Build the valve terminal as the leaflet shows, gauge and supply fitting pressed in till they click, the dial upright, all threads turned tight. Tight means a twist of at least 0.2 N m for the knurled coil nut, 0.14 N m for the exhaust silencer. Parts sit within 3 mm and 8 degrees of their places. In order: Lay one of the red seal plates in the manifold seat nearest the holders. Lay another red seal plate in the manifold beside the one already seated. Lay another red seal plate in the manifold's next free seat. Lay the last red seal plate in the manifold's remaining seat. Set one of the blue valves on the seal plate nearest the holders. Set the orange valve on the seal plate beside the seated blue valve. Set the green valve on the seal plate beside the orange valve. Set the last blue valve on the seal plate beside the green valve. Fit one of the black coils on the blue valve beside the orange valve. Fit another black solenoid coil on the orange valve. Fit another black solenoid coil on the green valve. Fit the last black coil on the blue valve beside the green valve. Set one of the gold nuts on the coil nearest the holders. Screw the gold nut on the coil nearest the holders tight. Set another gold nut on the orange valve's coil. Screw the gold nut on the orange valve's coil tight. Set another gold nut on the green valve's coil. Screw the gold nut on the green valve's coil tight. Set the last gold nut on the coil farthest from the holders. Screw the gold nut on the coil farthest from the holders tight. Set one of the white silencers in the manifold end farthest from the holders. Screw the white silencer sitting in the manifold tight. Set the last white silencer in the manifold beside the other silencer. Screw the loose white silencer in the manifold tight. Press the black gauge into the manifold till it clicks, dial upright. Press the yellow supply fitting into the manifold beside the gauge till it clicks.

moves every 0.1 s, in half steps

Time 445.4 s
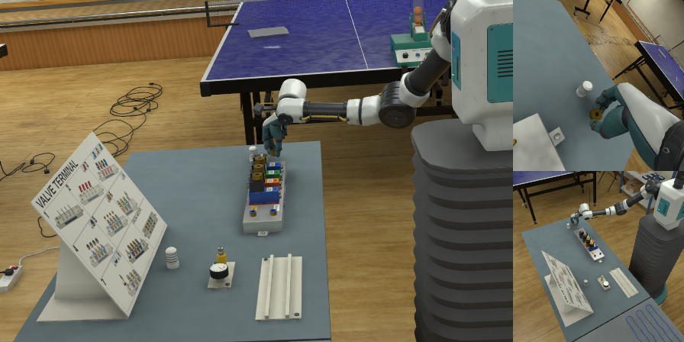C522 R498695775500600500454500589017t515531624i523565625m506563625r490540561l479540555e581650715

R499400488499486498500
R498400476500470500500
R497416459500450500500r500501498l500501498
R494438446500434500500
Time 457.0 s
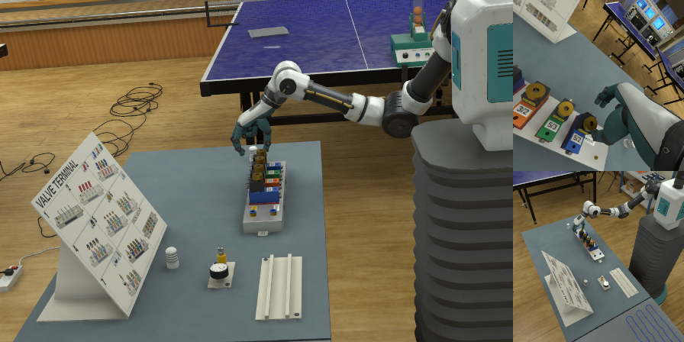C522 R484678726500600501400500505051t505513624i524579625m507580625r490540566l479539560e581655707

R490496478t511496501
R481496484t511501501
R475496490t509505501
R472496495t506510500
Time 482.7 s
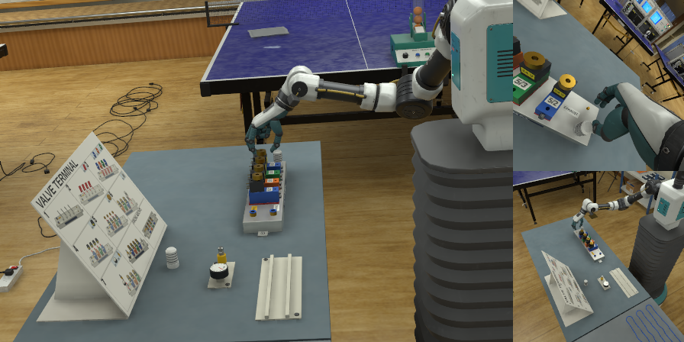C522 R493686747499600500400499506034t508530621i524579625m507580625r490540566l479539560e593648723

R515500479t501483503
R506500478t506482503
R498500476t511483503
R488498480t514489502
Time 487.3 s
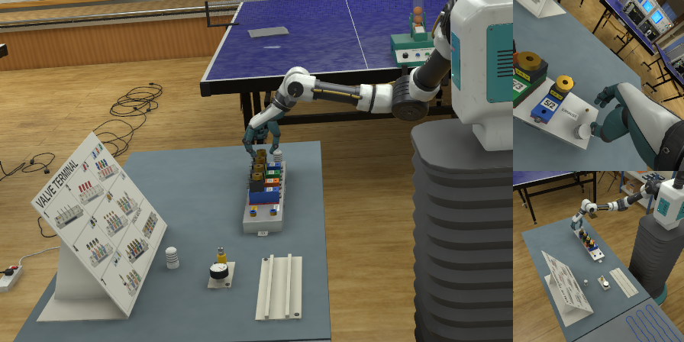C522 R491687748499600500400499506038t511526623i524579625m507580625r490540566l479539560e591648722

R520496490t503488502
R519498485t505486502
R517500477t507484502
R524500473t511486501
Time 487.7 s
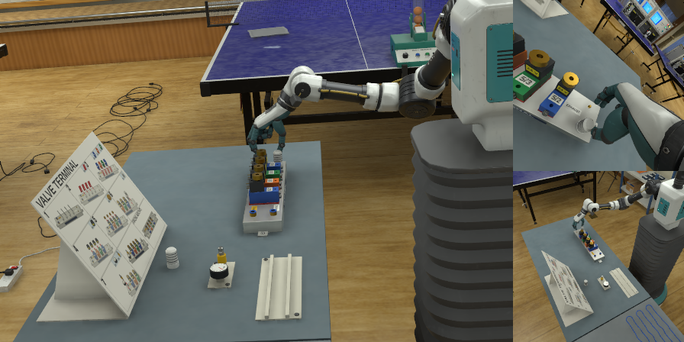C522 R494687746499600500400499505049t508515624i524579625m507580625r490540566l479539560e595648723

R529498476t512492501
R527500491t505500500
R522504504t498505500
hold
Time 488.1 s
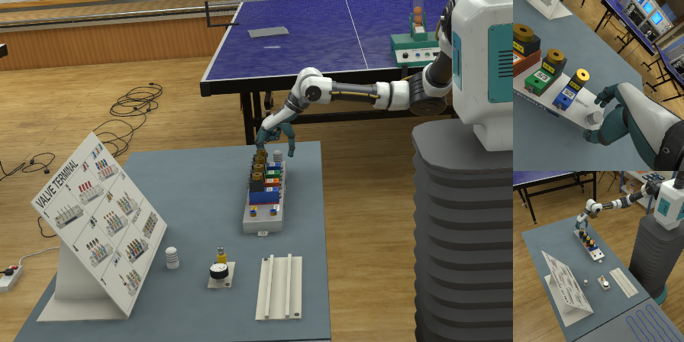C522 R500688744499600500400499505055t518510625i524579625m507580625r490540566l479539560e602647726

Rt497505500
hold
hold
R501496498
hold
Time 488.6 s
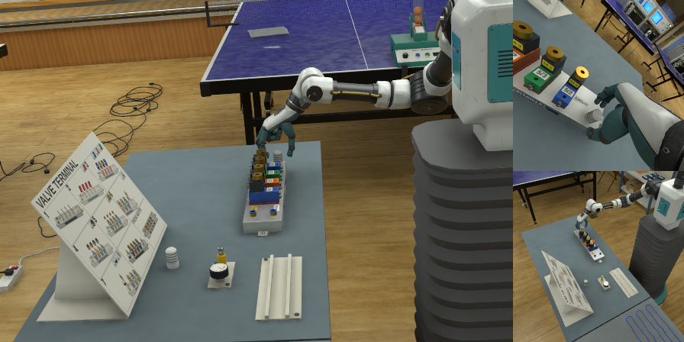C522 R500688744499600500400499505050t515514625i524579625m507580625r490540566l479539560e602646726

R502498499500494500500t500505500i500495500m500495500
R502498499500466500500
R500496500502436499500i500495500m500495500
R500496500502422499500t499504500i500496500m500495500
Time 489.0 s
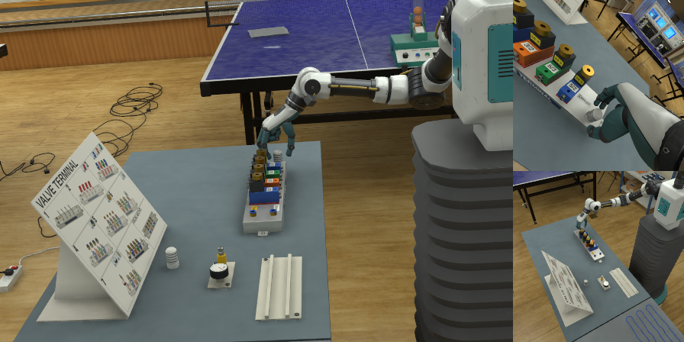C522 R500688745500600500402500481041t516519625i524574625m507575625r490540566l479539560e600643729

R500496500502418499500t500501500i500499500m500499500
R502496499500416500500t500507499i499496500m500496499r500500499l500500499
R501496498500414500500t500503500i500498500m500498500r500501500l500500499
R499496498502412501500t500501500i500499500m500499500l500500501
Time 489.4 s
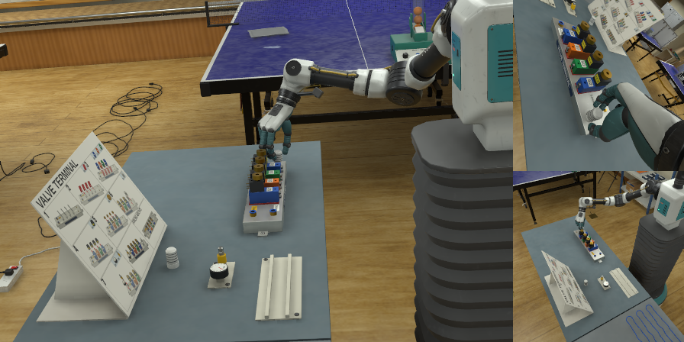C522 R500688745500600500425500434034t515523624i523571625m506572625r490540566l479539559e585639727

R499496496501436502500r500500501l500500501
R501496496500472500500
hold
hold
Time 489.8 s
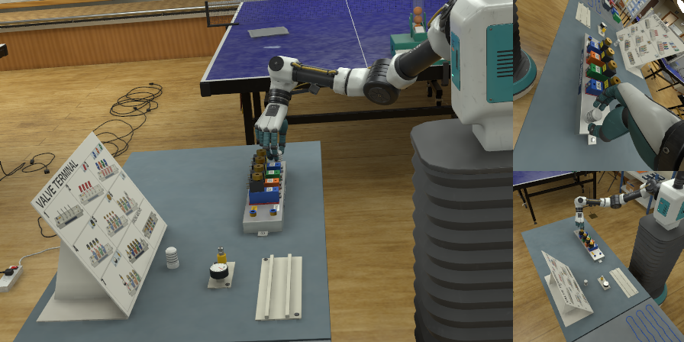C522 R500688745499600499455499411034t515522624i524571625m507571625r490540566l479539560e574636724

hold
R503496497t500503500i500498500m500498500
Rt500512500i500488500m500488500
Rt500512500i500488500m500488500
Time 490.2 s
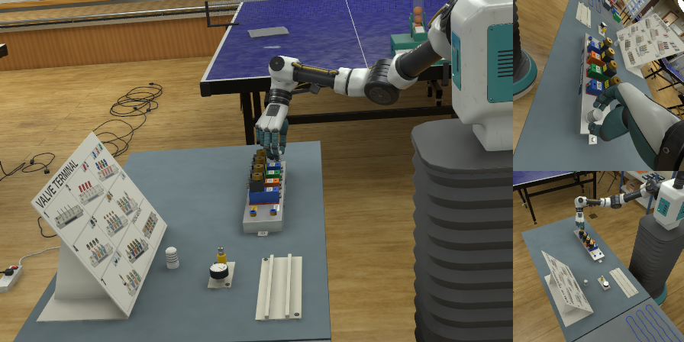C522 R500688745499600500454500411031t515524624i524570625m506570625r490540566l479539560e574636724

Rt500504500i500496500m500497500
Rt501510496i499496498m499496497r500500498l500500498
Rt502523491i498491496m499491494r500500497
Rt504531486i497485494m499485492l501500497
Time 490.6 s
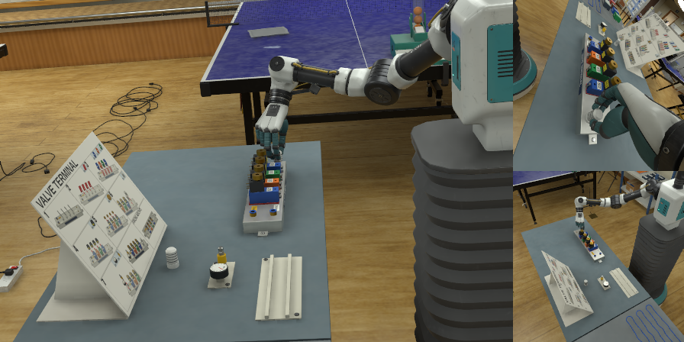C522 R500688745500600500454500411017t515532624i524564625m506564625r490540565l478539558e574636724

R502496499500526500500t503528488m500486494r500500497l501501497
R502498499500564500500t502521492i498488496m500488496r500500497
R501498498500584500500t503523491i498486495m500487495r500500497l501500498
R501498498500586500500t504526489i498485495m499485494r500500497l500500498
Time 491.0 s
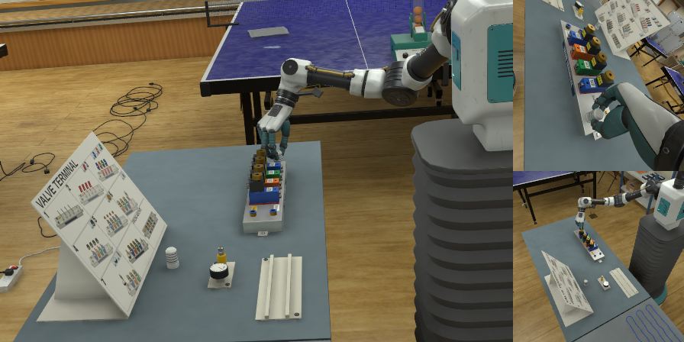C522 R500688745500600500425500434016t512532623i524563625m507565625r490540561l479540555e588640728

R499496498499580502500t507530487i497485494m499483492l500500498
R500496500499554502500t509530487i497486495m498482492r500500497l500500498
R498496501501522502500t512530487l500501498
Rr499501498
